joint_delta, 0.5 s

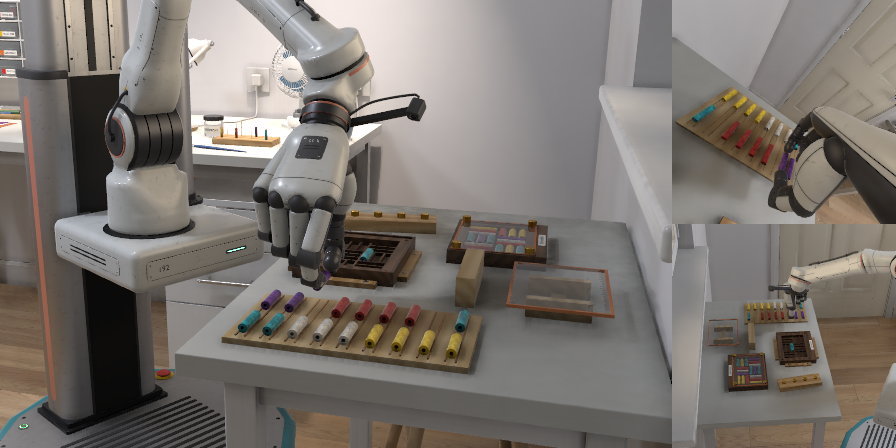R joints 3 17 102 -58 56 70, 665 -130 41, 0 1 -100, 49 -87 0, 20, tips 24 37 155, 24 95 157, 9 62 95, -14 57 86, -30 57 77. Torso joints 313. Base. Camera 1339 -788 377, -68 68 -27, 71 71 1

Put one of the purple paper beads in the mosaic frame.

R385439555474589560485t500507498i501494498m500501494r499501495l500501496 B500500500
